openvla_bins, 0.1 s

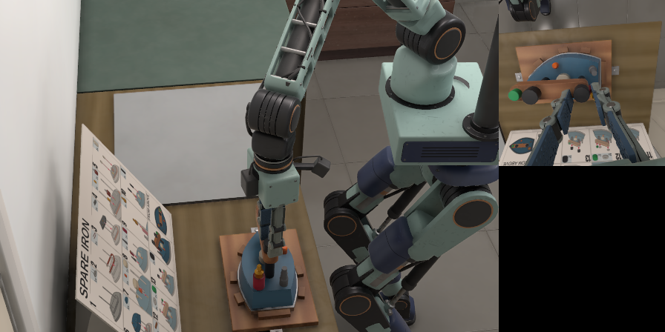R 38 128 1427, 0 75 66, 32 63 -71, 33. Base. Camera 1988, 1 -75 -66

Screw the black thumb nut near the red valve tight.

128 128 128 128 124 125 61 128 128 128
